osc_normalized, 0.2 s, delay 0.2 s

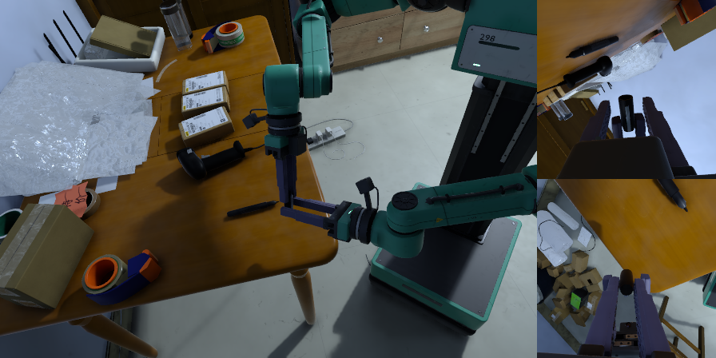R 455 -309 135, 41 20 -89, -91 4 -41, 17. L 465 -295 111, 15 -98 -13, 90 8 43, 38. Camera 769 -9 729, -43 -47 -77, -58 80 -17

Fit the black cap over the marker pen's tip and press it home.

[0.000, 0.000, 0.000, 0.000, 0.000, 0.000, 0.99, 0.000, 0.000, 0.000, 0.000, 0.000, 0.000, 0.04]
